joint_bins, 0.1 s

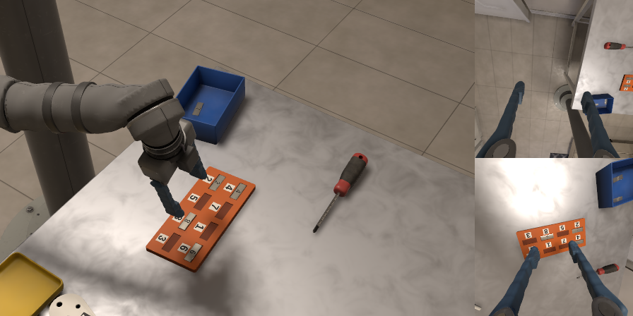R joints 69 9 -55 54 110 -120 -123, 651 -47 907, -9 24 -97, -34 90 26, 65. L joints 127 -4 123 79 21 88 110, 540 501 1102, 0 0 -100, 21 -98 0, 124. Camera 1371 -518 1886, -53 44 -73, 65 76 -2

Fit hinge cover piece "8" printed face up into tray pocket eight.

128 128 128 128 128 128 128 162 128 128 128 128 128 128 128 255
